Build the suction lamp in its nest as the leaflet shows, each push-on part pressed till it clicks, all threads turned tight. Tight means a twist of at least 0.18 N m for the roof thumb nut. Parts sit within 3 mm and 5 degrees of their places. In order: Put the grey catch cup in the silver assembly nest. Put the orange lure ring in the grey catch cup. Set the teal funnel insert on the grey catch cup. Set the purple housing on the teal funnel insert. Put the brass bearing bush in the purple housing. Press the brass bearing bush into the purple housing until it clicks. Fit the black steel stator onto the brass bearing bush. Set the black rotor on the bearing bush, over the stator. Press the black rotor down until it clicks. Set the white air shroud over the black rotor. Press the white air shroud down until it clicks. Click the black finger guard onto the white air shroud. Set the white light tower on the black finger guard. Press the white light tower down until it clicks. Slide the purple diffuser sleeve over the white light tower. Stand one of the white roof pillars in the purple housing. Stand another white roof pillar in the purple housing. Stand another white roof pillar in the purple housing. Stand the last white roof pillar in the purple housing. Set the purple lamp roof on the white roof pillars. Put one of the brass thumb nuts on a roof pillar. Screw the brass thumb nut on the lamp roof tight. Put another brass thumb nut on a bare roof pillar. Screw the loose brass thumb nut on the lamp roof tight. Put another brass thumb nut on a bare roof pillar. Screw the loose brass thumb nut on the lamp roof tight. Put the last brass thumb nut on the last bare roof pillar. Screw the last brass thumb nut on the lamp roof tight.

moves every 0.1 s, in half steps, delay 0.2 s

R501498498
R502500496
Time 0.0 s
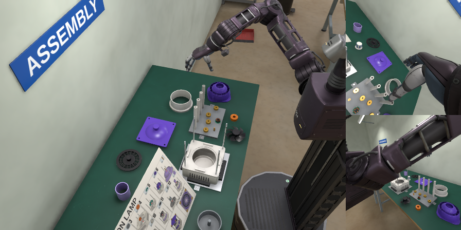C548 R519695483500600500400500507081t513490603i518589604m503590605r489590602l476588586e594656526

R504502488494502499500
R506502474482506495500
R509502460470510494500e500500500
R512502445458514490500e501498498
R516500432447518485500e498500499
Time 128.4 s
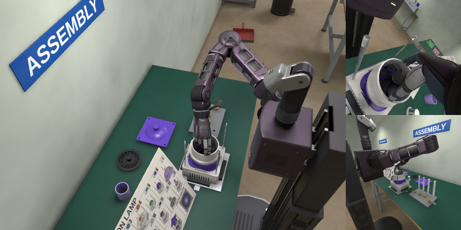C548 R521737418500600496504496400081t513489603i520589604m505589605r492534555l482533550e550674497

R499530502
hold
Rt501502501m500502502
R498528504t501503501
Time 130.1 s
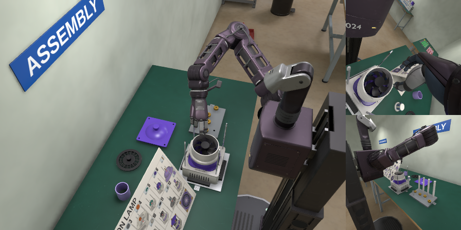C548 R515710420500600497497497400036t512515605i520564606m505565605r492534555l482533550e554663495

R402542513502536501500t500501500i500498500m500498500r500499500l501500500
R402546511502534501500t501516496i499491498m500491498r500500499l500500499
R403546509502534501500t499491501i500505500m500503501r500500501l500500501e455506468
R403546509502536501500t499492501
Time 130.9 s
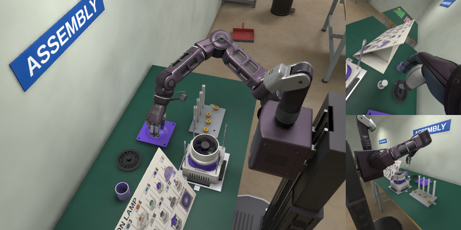C548 R473723425501600498448498415028t512519604i520560605m505560605r492534556l482533550e536666484

R406552508504534502500e450532448
R413560508502532501500e452546449
R424570509502528501500e456560453
R438586507501524503500e464574461
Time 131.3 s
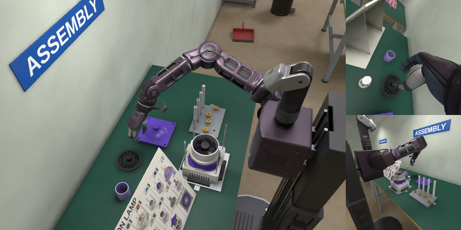C548 R452733428501600499428500430030t512518604i520561606m505561605r492534556l482533550e525672474

R451596504501518503500
R468602502502512501500
R485600499
R496578498503502504500
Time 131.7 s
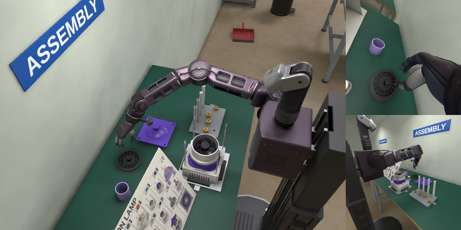C548 R438750430501600499417500444030t512518604i520561606m505561605r492534556l482533550e517687465

R501550498
R501524498
R501508498500500500500
hold
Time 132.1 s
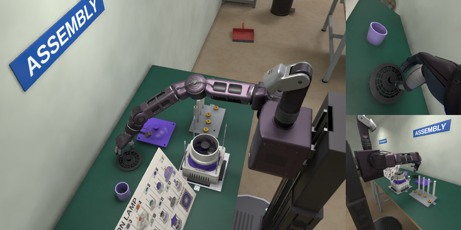C548 R436767430500600500416500446030t512518604i520561606m505561605r492534556l482533550e515700461

hold
R504508497
R505520498
R505528498
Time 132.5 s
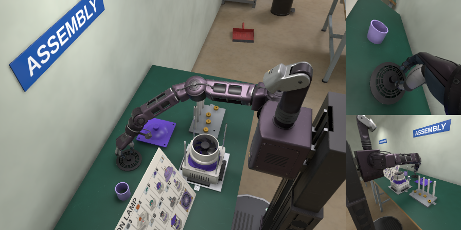C548 R436768430500600500416500446030t512518604i520561606m505561605r492534556l482533550e515701460

R504530497
R501528498
R501522498
R501512498
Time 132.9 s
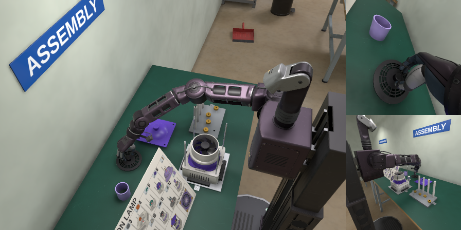C548 R437773430500600500416500446030t512518604i520561606m505561605r492534556l482533550e515705460

Re498496495
hold
Rt500506500i500493500m500494500
Rt500512500i500487500m500488500
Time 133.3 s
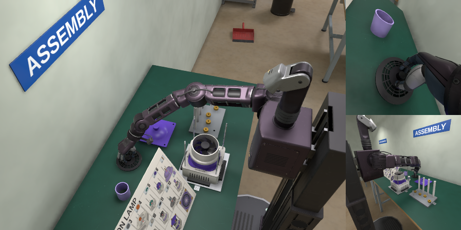C548 R437777431500600500416500446030t512518604i520561606m505561605r492534556l482533550e515707458

Rt500512500m500488500
Rt501505499i500497499m500498499r500500499l500500499
Rt501508497i499497498m500499498r500500498l500500498
Rt502512495i499496497m500497497r500500497l501500498
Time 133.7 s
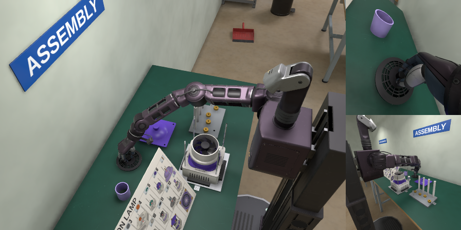C548 R437777430500600500416500446015t512525605i520552606m505552606r492534556l482533550e515707458

Rt501511497l501500498
Ri499493498m500495498r500500498l501501498
Rr500500498
R501492498r500500498l500500498
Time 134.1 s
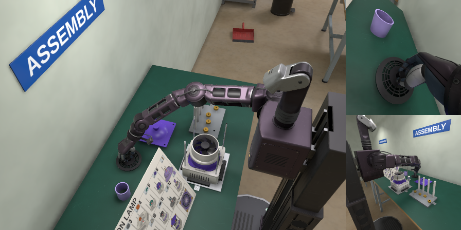C548 R437777431500600500416500446014t513527604i520553605m505553605r492534553l482533548e515707458

R501484498t501511497r500500498l500500498
R502474496
R502468496r500500498l500500498
R503478499
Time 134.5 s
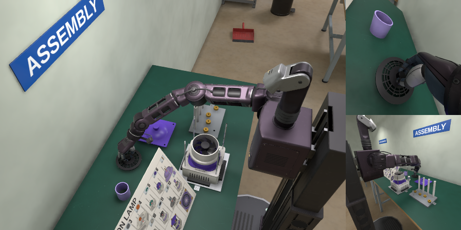C548 R437775431500600500416500446014t512526604i520552605m506553605r492534551l482534546e515705458

R503492499
R501498498r499501498l500501499
hold
R502496496
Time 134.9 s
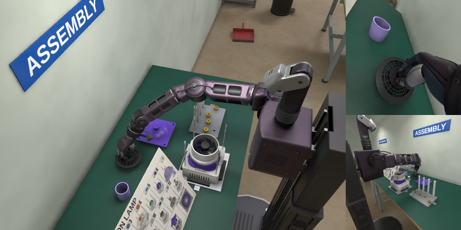C548 R437771431500600500416500447013t512526604i520552605m506553605r492534549l482534544e515702460

R502482496500498500500
R501464498500494500500
R501436498500490500500
R501408498500486500500
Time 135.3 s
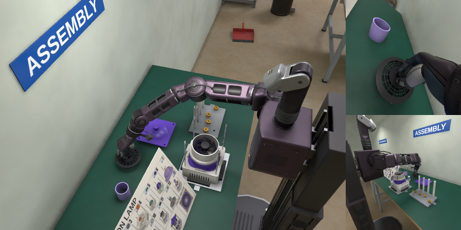C548 R437770430500600500416500446013t512526604i520552605m506553605r491535547l482535543e515701460

R504396497500484500500
R505394498500482500500e504444506
R511392496500480500500
R521394495500478500500
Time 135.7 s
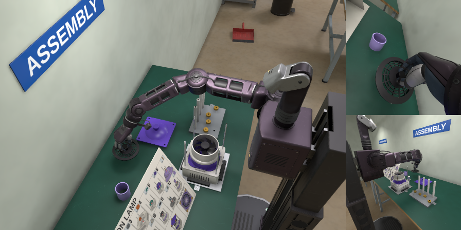C548 R437752430500600500421500438013t512526604i520552605m506553605r491535547l482535543e516692464

R539404493501472498500
R558412491501468498500
R575430489500466500500e536454545
R590446487500464500500e542458550
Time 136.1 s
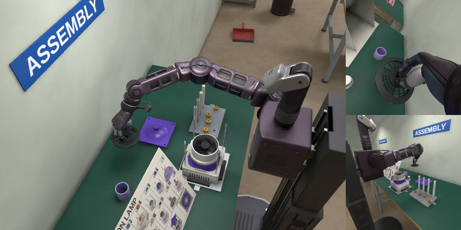C548 R441730430500600500433500426013t512526604i520552605m506553605r491535547l482535543e519681467

R598462487501462498500e544470549
R604470485501462498500e544480549
R605474484501464498500e545484545
R603476483501464498500e543486540
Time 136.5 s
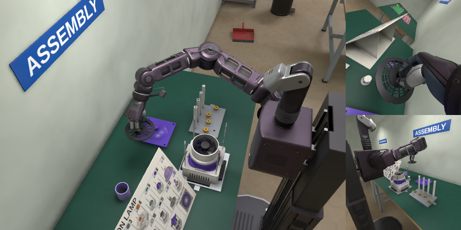C548 R459718428499600501455500411013t512526604i520552605m506553605r491535547l482535543e528672477

R603476483499462497500e540492536
R604474485499462497500e538490531
R605474484501462498500e539490529
R605478484501464498500e535492524
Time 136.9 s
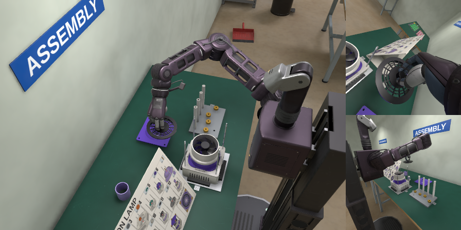C548 R481712425499600501481501402013t512526604i520552605m506553605r491535547l482535543e537668486

R605486484499464497500e533496523
R602498484499464497500
R592528486501468498500
R578560488501472498500
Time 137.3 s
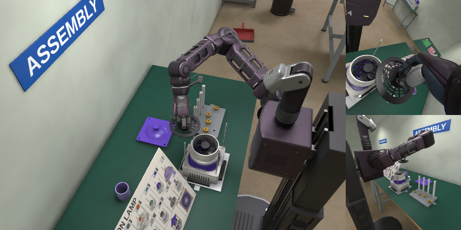C548 R504707422499600501509501400013t512526604i520552605m506553605r491535547l482535543e545666491

R550582490499482497500t502511497r500501499e498536513
R526590493499490497500e493538510
R509572496e491532504
R504548497
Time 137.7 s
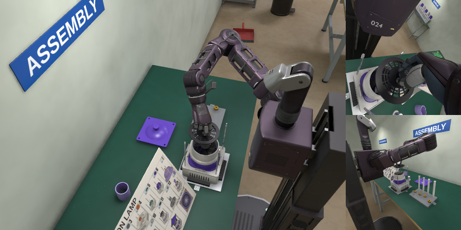C548 R520718419499600501528502404013t512526604i520552605m506553605r491535547l482535543e548672495

R502524496
hold
hold
hold
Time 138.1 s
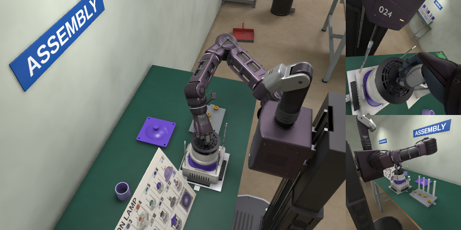C548 R521730419500600501530501405013t513526604i520552605m506553605r491536547l482535543e546677496

R501510498
R502522496
R500524496
R500522496
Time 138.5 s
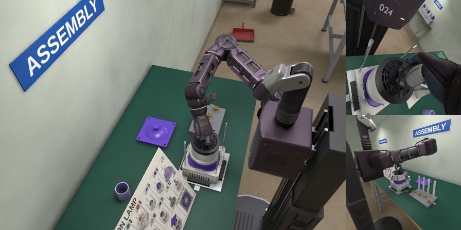C548 R521731419499600501530501405013t513526604i520552605m506553605r491536547l482535543e546677496

hold
R501504498
hold
R501500498
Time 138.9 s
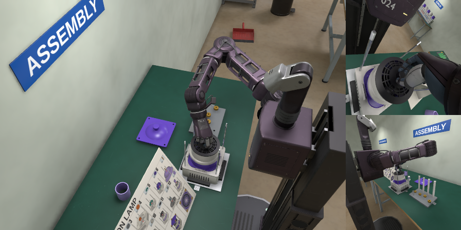C548 R521735419499600501530501405013t513526604i520552605m506553605r491536547l482535543e545680495

hold
R501506498
R501510498
R501516498
R501522498t502512496i499495499m499496499r500501500
R498526499t501511497i499495499
R498530499
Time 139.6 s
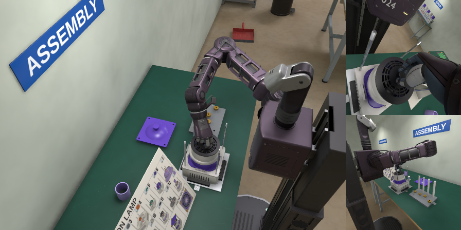C548 R521735419499600501530501404013t512526604i520552605m506552604r491536547l482535543e545680496

hold
hold
hold
R500520500
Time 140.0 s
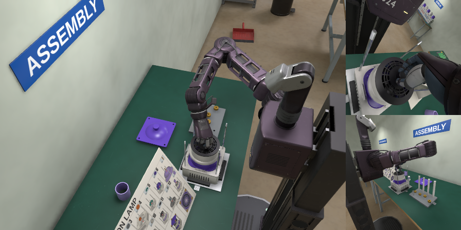C548 R521736419499600501529501404013t512525604i520551605m505551604r492536547l482535543e544680495

R500510500t501509498i499497499e502498501
R500502500t500503500i500499500m500499500
R500496500t500499500i500501500m500501500
R498494499t500496500i500503500m500503500
Rt500495500i500504500m500505500
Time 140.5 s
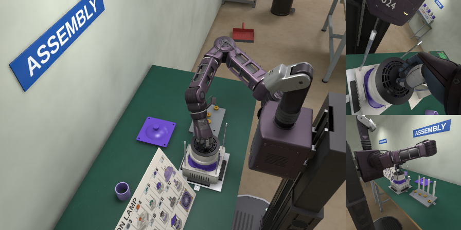C548 R521735419500600501530501405014t512525604i520552605m505552605r492536547l482535543e545680495

Rt500494500i500508500m500507500r500498502l500500501
Rt501496500i500506500r500499503l500499504
Rr500498506
Rl500499502
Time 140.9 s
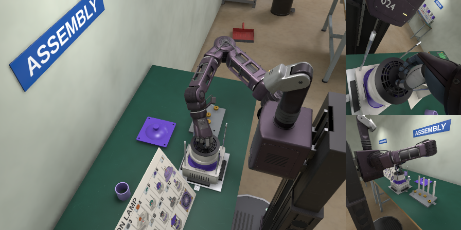C548 R521735419499600501530501405024t512520604i520557605m505557605r492536547l482535543e545679495

R501498498m501501500r500500502l500500501
R502484496r500500502l500500501
R502464496500502500500t500494500i500506500m500506500
R499434497500510500500t500493500i500507500m500507500l500500501
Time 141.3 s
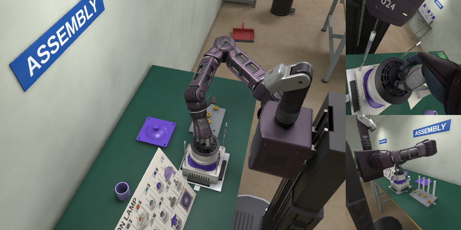C548 R521735419499600501530501405030t513518604i520560605m505560605r492534553l482533547e545679495

R492414498500520500500r500500502l501500501e524452501
R467420499500530500500r500500501l501499502
R438442498500536500500l500500501
R413464499498538499500l500500501
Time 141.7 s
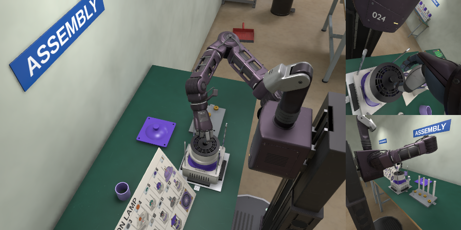C548 R520722419499600501522501403042t513512604i520567605m505567605r492534555l482533548e548673496

R402482500500536500500e474484476
R393492499500538500500e468486470
R394498498499538502500e463492468
R391508499499538502500e459500466
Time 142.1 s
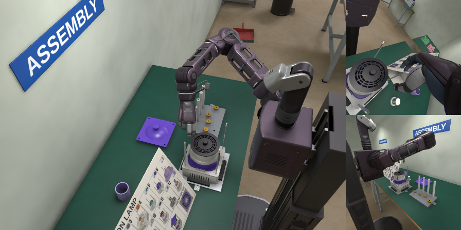C548 R503713419500600501495501400044t513511604i520567605m505568605r492534555l482533550e545667492

R393522499501536503500e456504462
R406546500502532501500
R420568500502528501500
R446590500499520502500
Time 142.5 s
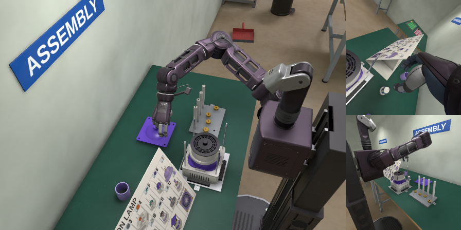C548 R480714420501600500468500405044t513511604i520567605m505568605r492534555l482533550e536667484

R470604498499512502500e475550492
R490610497e480550495
R499612497e484554496
R502610496e487554495
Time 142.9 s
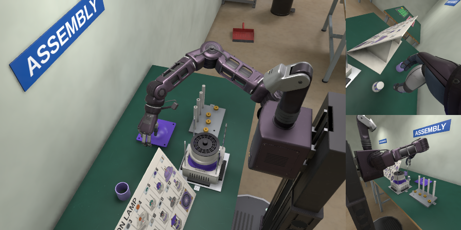C548 R467732420501600499454500411044t513511604i520567605m505568605r492534555l482533550e529676480

R502602496e486558493
R501578498
R501550498
R504524497
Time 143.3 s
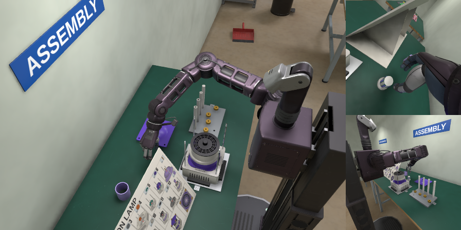C548 R467755420501600500454500411044t513511604i520567605m505568605r492534555l482533550e525688479

R504508497
hold
hold
R499508497
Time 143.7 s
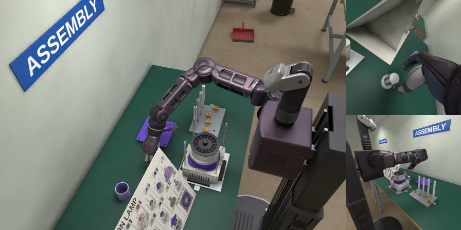C548 R467762420500600500454500411044t513511604i520567605m505568605r492534555l482533550e525692478

R500518496
R502526496
R502530496
R502528496
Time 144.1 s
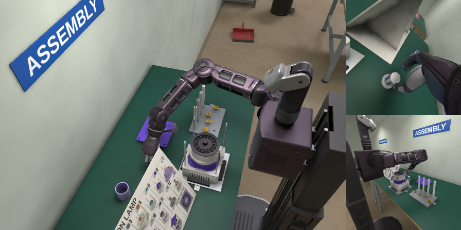C548 R467764420500600500454500411044t513511604i520567605m505568605r492534555l482533550e524694478

R501522498
hold
R501502498
hold
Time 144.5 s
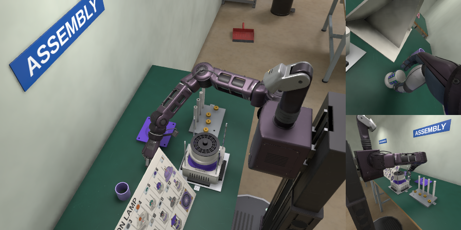C548 R467770420500600500454500411044t513511604i520567605m505568605r492534555l482533550e524698477

Rt500512500i500488500m500489500
hold
Rt500512500i500488500m500488500
Rt500502500i500498500m500489500
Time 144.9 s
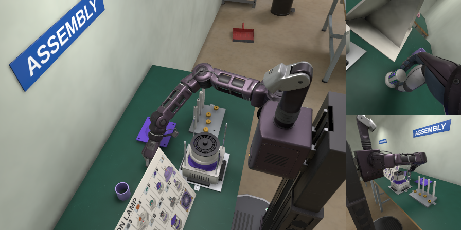C548 R467771420500600500454500411033t513516605i520561605m505562605r492534555l482533550e524699477

Rt501503499m500500499
Rt501509498i499497499m500500499r500500498l500500499
Rt501511497l501500498
Ri499496499m500498499r500500497
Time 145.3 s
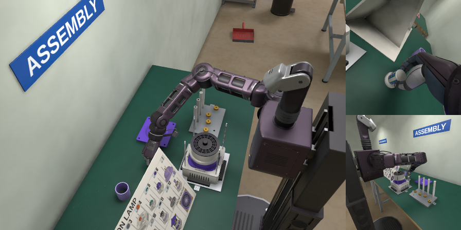C548 R467770420500600500454500411027t513518605i520558606m505557605r492534555l482533550e524698477

Rt501510498i499494498m500495498l501500498
Ri499493498r500500498l500500498
R502496496r500500498l500500498
R502490496r500500498l500500498
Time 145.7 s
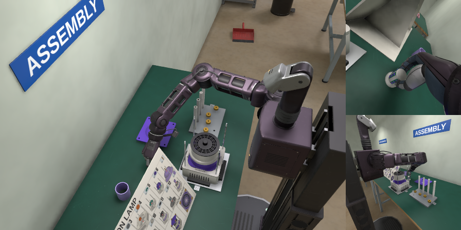C548 R467771420500600500454500411026t513520604i520558605m505558605r492534552l483533547e524699477

R501480498t501511498r500500498
R501470498r500500498l500501498e501472503
R501472498r500501498e499474502
Re499488502
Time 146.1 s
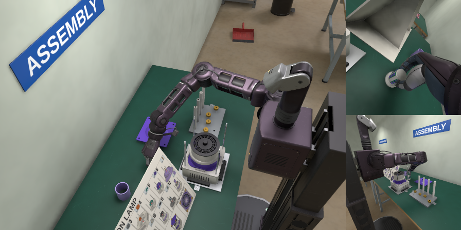C548 R467768420500600500454500411026t513519604i520558605m506557605r492534550l482533545e524697477

Rt501512498i499493499r500501499l500501499
hold
R502498496r500501499
R502488496t501512497
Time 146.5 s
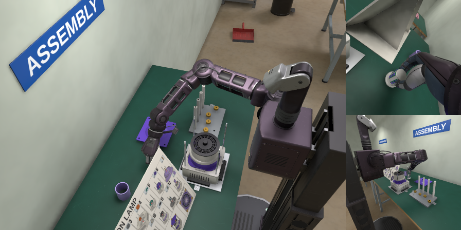C548 R467765420500600500454500411026t513519605i520558605m506557605r492535548l482535543e524694478

R501474498502498501500m500495499
R501448498502496501500t501513497i499492498r499501499
R502418496500494500500
R502400496500494500500
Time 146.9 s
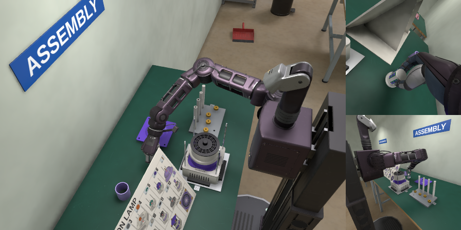C548 R467761420500600500455500411026t513520605i520558606m506558605r492535547l482535543e524692478

R501392498500492500500e510446503
R503392499500492500500e511446501
R504390497500492500500e512450499
R515392496501488498500e513454500
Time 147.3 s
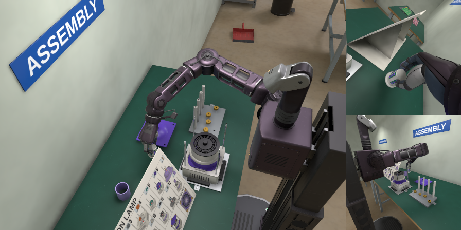C548 R467740420500600500459500409026t512520605i520558606m506558605r491536547l482535543e527682479

R529398497501482498500e518458505
R549408496500478500500e524458510
R569424497501472498500
R587438497501466498500
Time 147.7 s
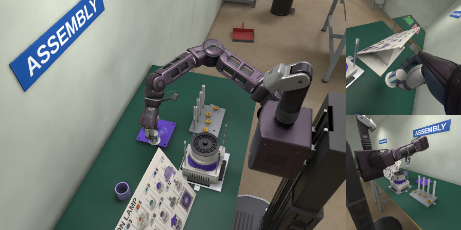C548 R471717420500600500469500405026t512520605i520558606m506558605r491536547l482535543e530672480

R600454497499464497500
R605470497499464497500e540488531
R606478495501462498500e537490528
R606490493501462498500e533502528
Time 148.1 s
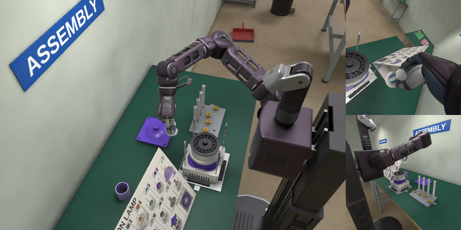C548 R491705420500600500493500400026t512520605i520558606m506558605r491536547l482535543e538667485

R606508495499462497500e531508527
R591534497499468497500
R569566497501476498500m499494498
R542574497502486496500
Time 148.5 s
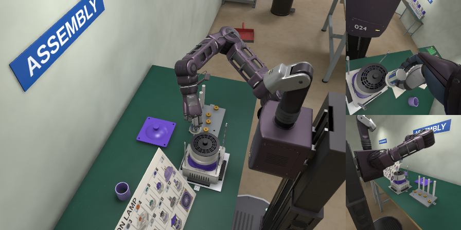C548 R513704419500600501521501402026t512520605i520558606m506558605r491536547l482535543e545666491

R517558497499494497500
R504536497
R501516498
hold
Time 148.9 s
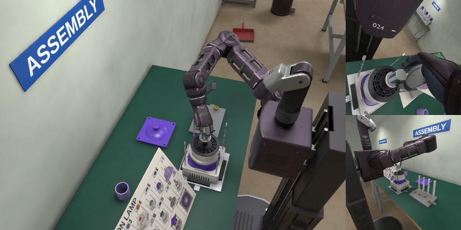C548 R520718419501600501530500405025t512520605i520558606m505557605r491536547l482535543e547673495

hold
hold
R500510496501500498500
R501520494e494500495
R501524494501500498500
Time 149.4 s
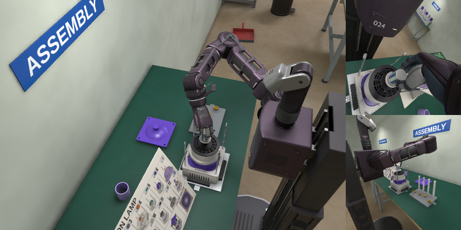C548 R521719419501600501530500404025t512520605i520558606m505557605r491536547l482535543e546674495

R500524496
R501524498
R501520498
R501510498
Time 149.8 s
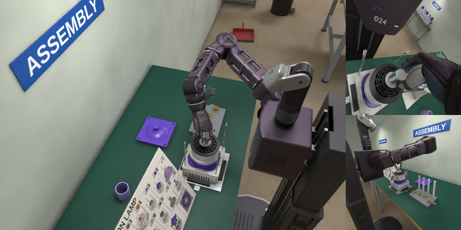C548 R521724418503600501530500405025t512520605i520558606m505557605r491536547l482535543e545675495

hold
hold
Rt501506499i500496499m500497499
Rt500501500i500499500m500499500
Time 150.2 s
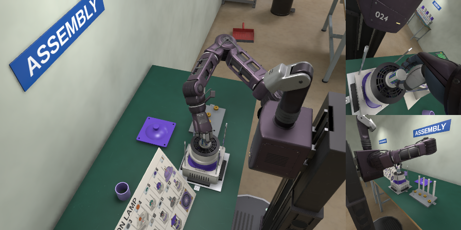C548 R521726419503600501530500405025t512520605i520558605m505557605r491536547l482535543e545677495

Rt500498500i500502500m500502500
R499500497t500496500i500505500m500505500
Rt500494500i500508500m500508500r500500501l500500501
Rt500496500i500506500m500506500r501497503l500500503
